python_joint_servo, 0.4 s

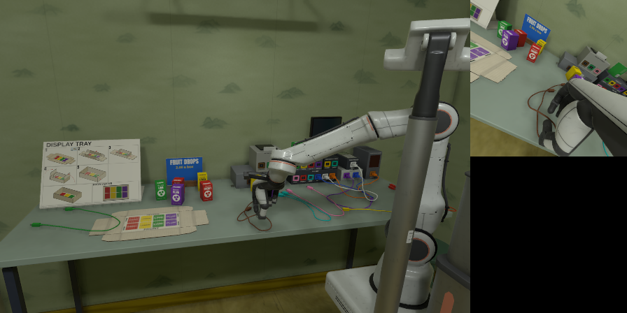R joints -59 -5 124 -58 56 76, 393 368 871, 1 9 -100, 100 -7 0, 7, tips 24 47 155, 25 87 156, 9 62 105, -14 57 94, -30 55 84. Torso joints 344. Base. Camera -563 670 1391, 94 -21 -27, -21 -98 1
arm.servo_j([-1.038, -0.092, 2.161, -1.017, 0.973, 1.334])
arm.gripper.move(0.007)
arm.move_thumb(0.024, 0.047, 0.155)
arm.move_index(0.025, 0.087, 0.156)
arm.move_middle(0.009, 0.062, 0.105)
arm.move_ring(-0.014, 0.057, 0.094)
arm.move_little(-0.030, 0.055, 0.084)
torso.move(0.344)
base.move(0.000, 0.000, 0.000)

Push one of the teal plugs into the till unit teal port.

arm.servo_j([-0.994, -0.165, 2.207, -0.987, 0.893, 1.393])
arm.gripper.move(0.016)
arm.move_thumb(0.024, 0.041, 0.155)
arm.move_index(0.024, 0.093, 0.156)
arm.move_middle(0.008, 0.061, 0.105)
arm.move_ring(-0.014, 0.057, 0.093)
